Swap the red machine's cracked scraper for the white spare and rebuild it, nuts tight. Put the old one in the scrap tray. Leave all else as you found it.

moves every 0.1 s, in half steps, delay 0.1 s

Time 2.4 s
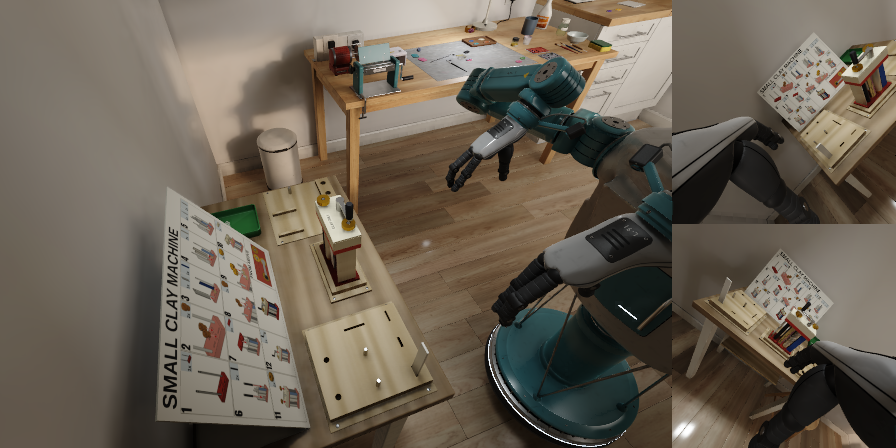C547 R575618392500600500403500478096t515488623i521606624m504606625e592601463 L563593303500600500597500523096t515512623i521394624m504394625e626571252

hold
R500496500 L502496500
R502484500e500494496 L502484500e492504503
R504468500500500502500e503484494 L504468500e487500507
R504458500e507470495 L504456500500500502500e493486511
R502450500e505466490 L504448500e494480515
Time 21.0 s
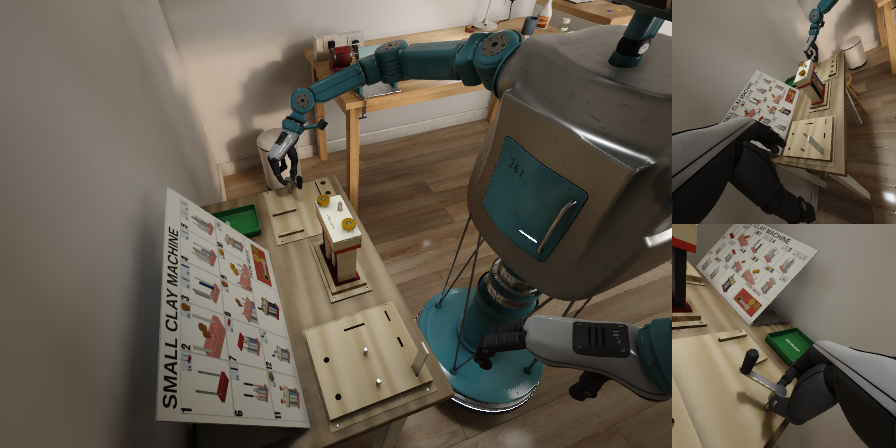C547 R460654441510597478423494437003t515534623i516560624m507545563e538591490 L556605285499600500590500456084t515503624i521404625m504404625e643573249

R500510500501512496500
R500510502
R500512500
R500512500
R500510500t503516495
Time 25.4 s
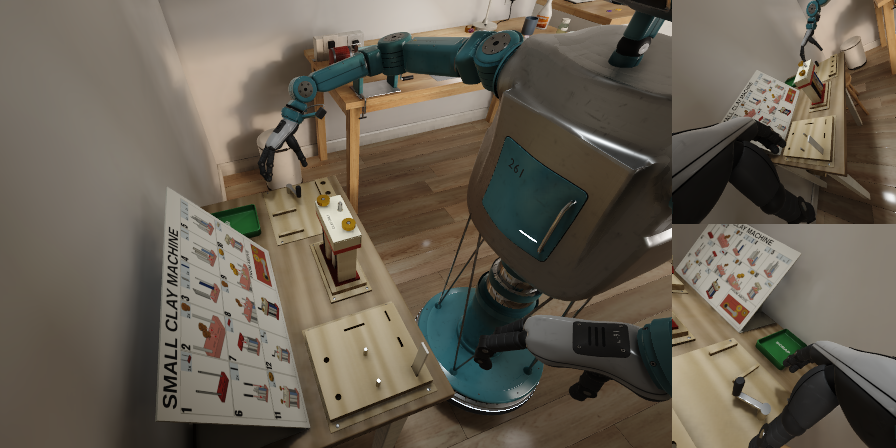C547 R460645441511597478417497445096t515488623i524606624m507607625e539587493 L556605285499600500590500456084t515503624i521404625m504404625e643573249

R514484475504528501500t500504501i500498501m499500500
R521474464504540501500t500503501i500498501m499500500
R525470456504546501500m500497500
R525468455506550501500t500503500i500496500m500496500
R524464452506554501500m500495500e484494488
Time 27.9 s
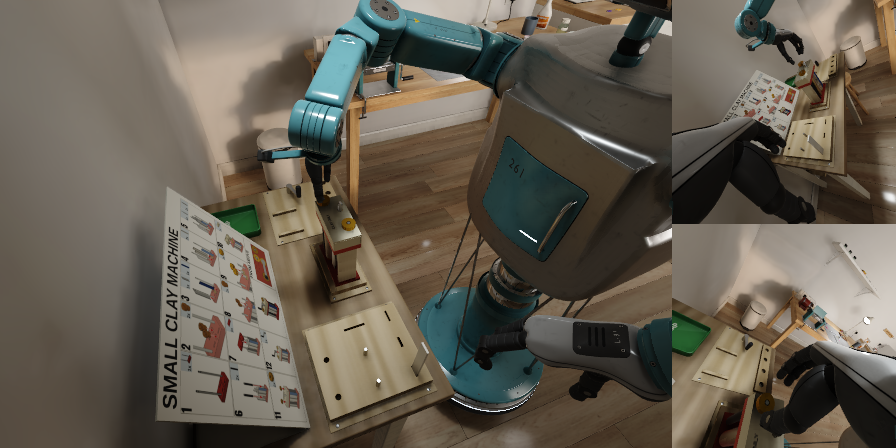C547 R490612382499600500508500600047t515514625i524576625m507576625e517551419 L556605285500600500590500456084t515503624i521404625m504404625e643573249

Ri500498500m500498500e500500498
R500502500498500500500t500501500i501500500m500500499
Rt500501500m500501500
Ri500501500m500501500
hold
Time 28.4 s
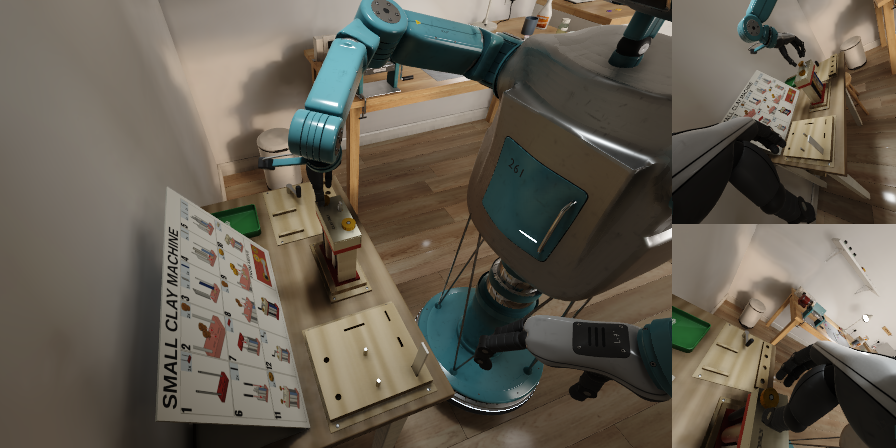C547 R490615381500600500509500600043t515517625i524575625m506575625e517551418 L556605285499600500590500456084t515503624i521404625m504404625e643573249

hold
R500510500t500502500i500499500
R500518500t500506499i500497500m500498500e501498494
R500522500t500503500i500498500e500502490
R500518498t500505500i500495500m500495500
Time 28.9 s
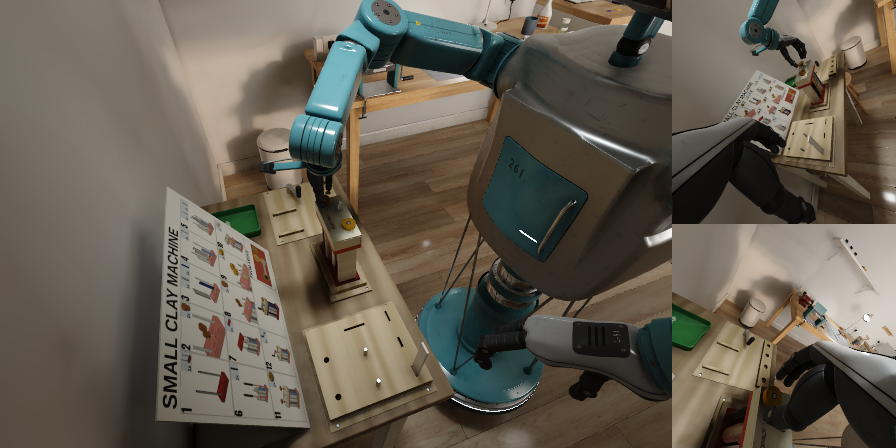C547 R490617382500600500509500600038t515521624i524574625m506574625e517551418 L556605285499600500590500456084t515503624i521404625m504404625e643573249

R500512500t500504500i500495500m500495500
Rt500504500i500495500m500495500
R500500500t500504500i500495500m500495500
Rt500504500i500495500m500495500
Rt500504500i500495500m500495500
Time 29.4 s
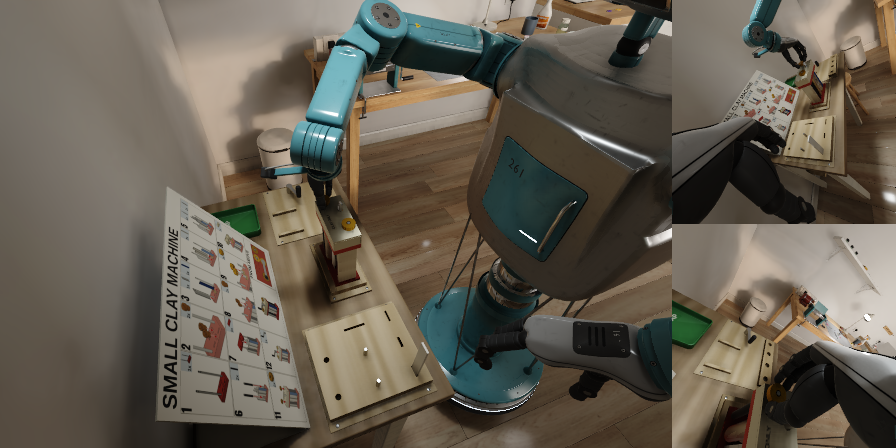C547 R490619381500600500509500600026t515526625i524567625m506567625e517552418 L556605285499600500590500456084t515503624i521404625m504404625e643573249

Rt500499500i500497500m500495500
Rt500501500i500498500m500499500
Rt501511497i499495498m500497498
R500500500502492500500t502520494i498491497m500493497
R500500500502454500500t502525492i498488496m499490496
R500500500500414500500
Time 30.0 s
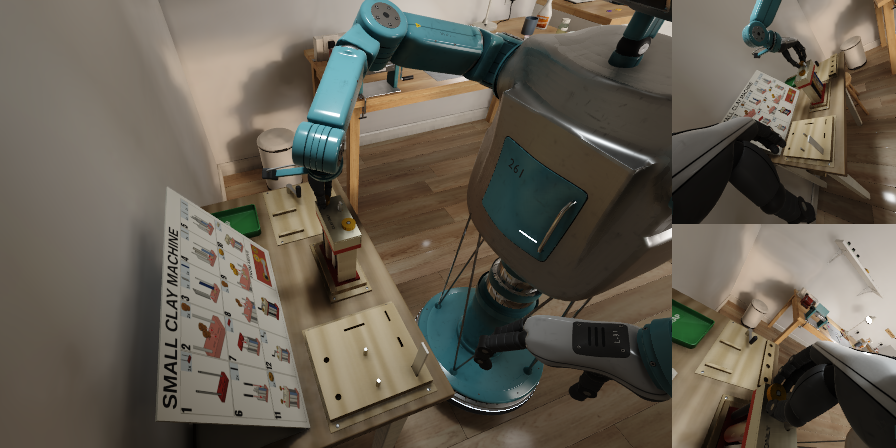C547 R490619381500600501502499600020t516529624i524564625m506563625e517552417 L556605285499600500590500456084t515503624i521404625m504404625e643573249

R500500502500396500500i498488496e503462550
R500500502500392500500
R500500502500392500500
R500500502500392498500e503482585
R500500502500392498500
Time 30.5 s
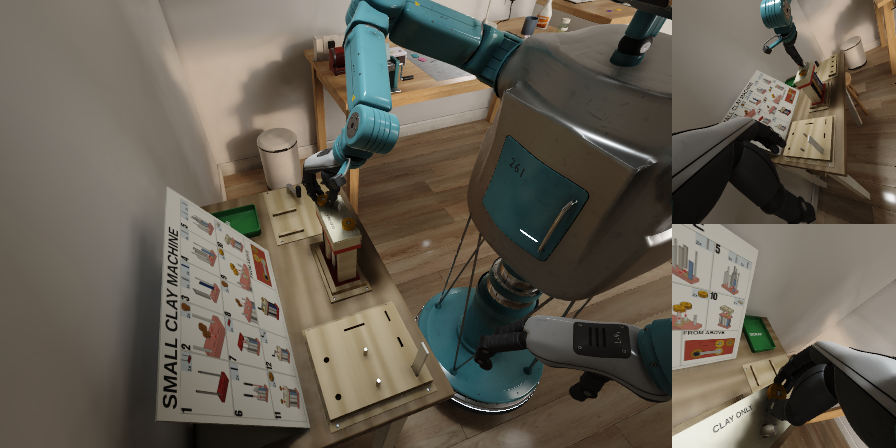C547 R490619381500600500419499559019t516529624i523564625m505563625e518544431 L556605285499600500590500456084t515503624i521404625m504404625e643573249

R500500500500392498500e510494597
R500500500500392498500
R500500500499392498500
R500500500498396500500t500522492e519520587
R502500500500402500500
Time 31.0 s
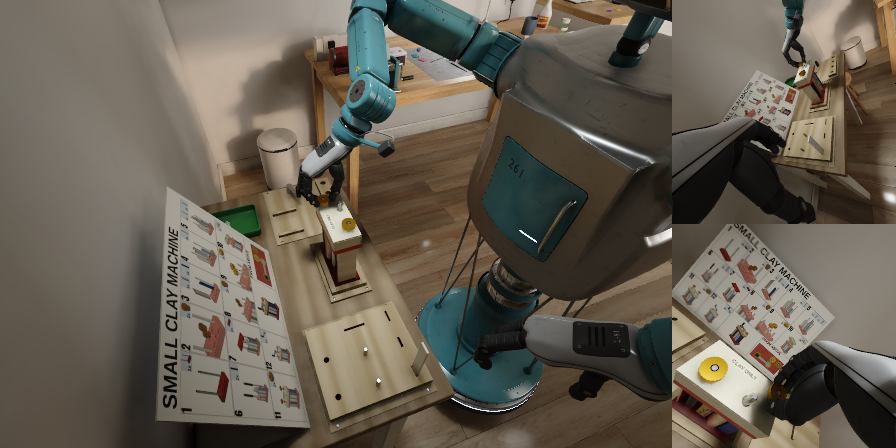C547 R490619381500600501407501464019t516529624i523564625m505563625e520545457 L556605286499600500590500456084t515503624i521404625m504404625e643573249

R502500500500412498500
R500500500500422498500
R500500498500428500500e499530520
R500500498500428500500e492554519
R500500498498426500500e485576511 Le500498500
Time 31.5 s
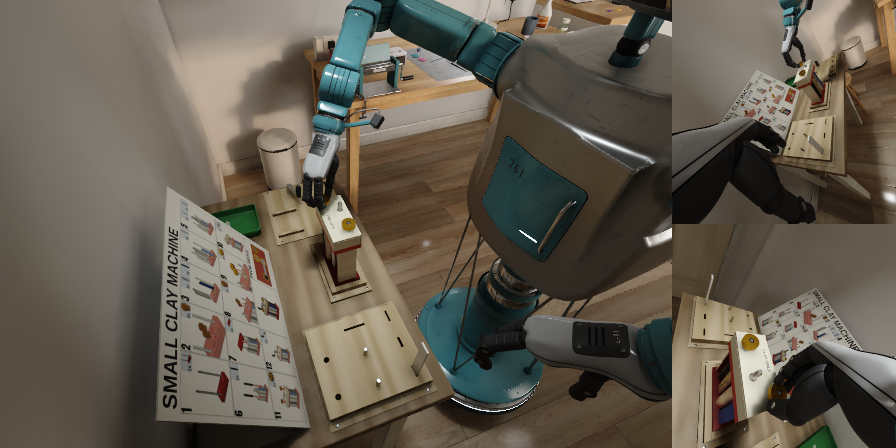C547 R490619381500600501457501410019t515530624i523564625m505563625e523550468 L556605285499600500590500456084t515503624i521404625m504404625e643573249

R500498498498424500500e482580498
R500498498500414500500e476576472
R500500498502400500500t500520493i499489497
R500498498500422500500t500509498i500495499m500496499
R502498499500464500500t500499500i499500500m500501500
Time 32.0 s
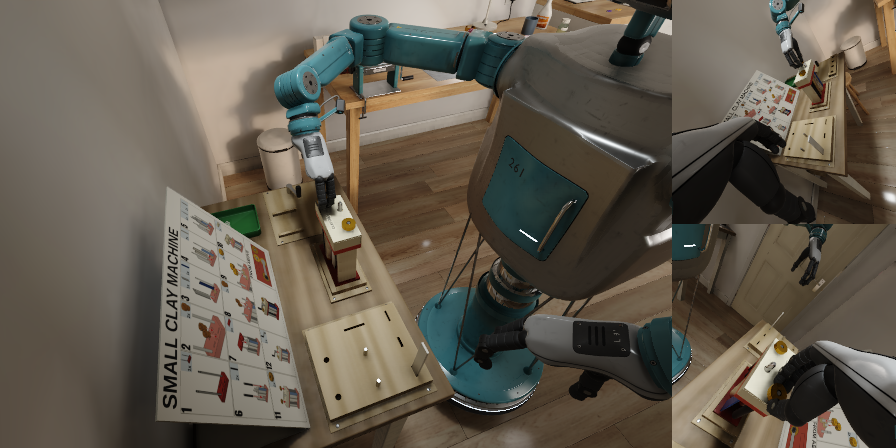C547 R490619381500600500532500405019t515529624i524564625m505563625e518568464 L556604285499600500590500456084t515503624i521404625m504404625e643572249

Ri499502500
Rt500499500m500502500
Rt500499500i500502500m500502500
Rt500497500i500504500m500504500
Rt500493500i500507500m500508500
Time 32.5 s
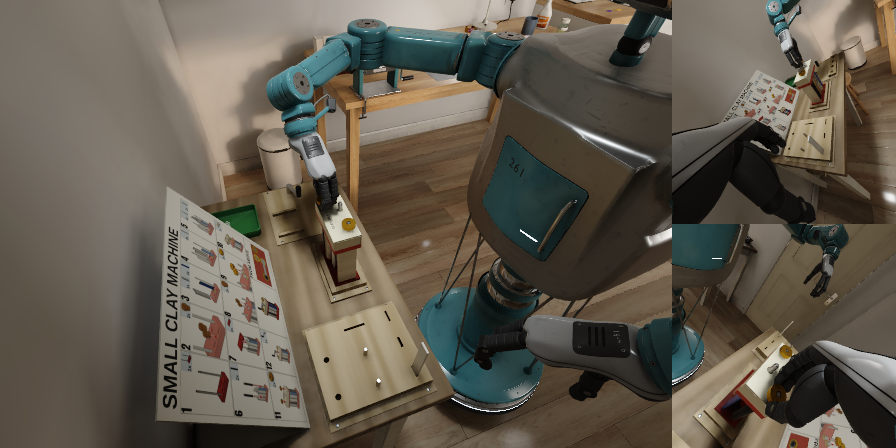C547 R490619381500600500539500408025t515526625i523566625m505566625e516570461 L556605285499600500590500456084t515503624i521404625m504404625e643573249

Rt500494500i501506500m501507500
Rt500497500
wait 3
R500498500
R500496500500502500500
R498492500500534500500
